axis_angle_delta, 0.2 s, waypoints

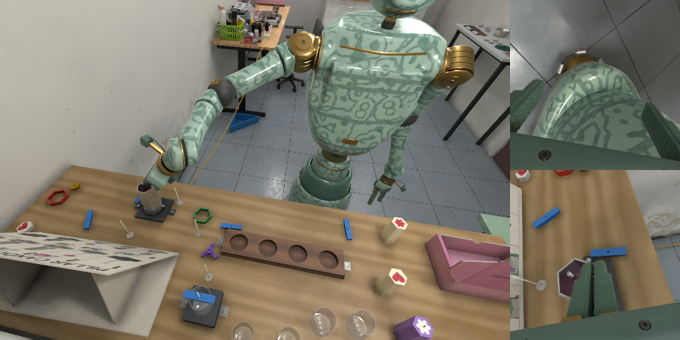R 524 -647 965, -1 -71 -71, -100 0 1, 2. L 39 289 473, 39 -18 -90, 61 -68 40, 110. Base. Camera 933 -250 1522, -68 -11 -72, -19 98 3

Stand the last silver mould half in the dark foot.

right position: 0.0 0.0 0.0; rotation: 0.99 0.16 0.01 0.5; gripper: 1.7
left position: 0.0 0.0 0.0
base: 0.0 0.0 0.0
